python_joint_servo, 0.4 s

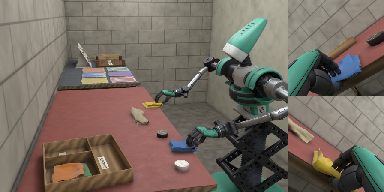R joints 55 93 -76 123 -43 -37 126, 544 -351 17, 67 3 -74, 74 2 67, 14, tips 15 31 124, 21 61 125, 4 59 125, -13 59 122, -28 61 109. L joints 65 93 -87 128 -37 -44 120, 529 341 16, 67 3 -74, -74 -2 -67, 14, tips 15 -31 124, 21 -60 125, 4 -61 125, -12 -60 121, -27 -61 109. Torso joints 159. Base. Camera 972 1583 641, -16 -95 -28, -99 16 0
right.servo_j([0.961, 1.620, -1.324, 2.153, -0.743, -0.643, 2.204])
right.gripper.move(0.014)
right.move_thumb(0.015, 0.031, 0.124)
right.move_index(0.021, 0.061, 0.125)
right.move_middle(0.004, 0.059, 0.125)
right.move_ring(-0.013, 0.059, 0.122)
right.move_little(-0.028, 0.061, 0.109)
left.servo_j([1.131, 1.621, -1.515, 2.238, -0.643, -0.769, 2.089])
left.gripper.move(0.014)
left.move_thumb(0.015, -0.031, 0.124)
left.move_index(0.021, -0.060, 0.125)
left.move_middle(0.004, -0.061, 0.125)
left.move_ring(-0.012, -0.060, 0.121)
left.move_little(-0.027, -0.061, 0.109)
torso.move(0.159)
base.move(0.000, 0.000, 0.000)

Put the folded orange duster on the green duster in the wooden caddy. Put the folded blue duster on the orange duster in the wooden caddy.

right.servo_j([0.959, 1.628, -1.325, 2.160, -0.746, -0.645, 2.207])
right.gripper.move(0.003)
right.move_thumb(0.016, 0.040, 0.122)
right.move_index(0.021, 0.055, 0.124)
right.move_middle(0.004, 0.055, 0.124)
right.move_ring(-0.012, 0.053, 0.122)
right.move_little(-0.027, 0.055, 0.109)
left.servo_j([1.128, 1.630, -1.516, 2.248, -0.648, -0.772, 2.092])
left.gripper.move(0.004)
left.move_thumb(0.015, -0.037, 0.124)
left.move_index(0.021, -0.054, 0.125)
left.move_middle(0.004, -0.054, 0.125)
left.move_ring(-0.012, -0.054, 0.121)
left.move_little(-0.027, -0.056, 0.109)
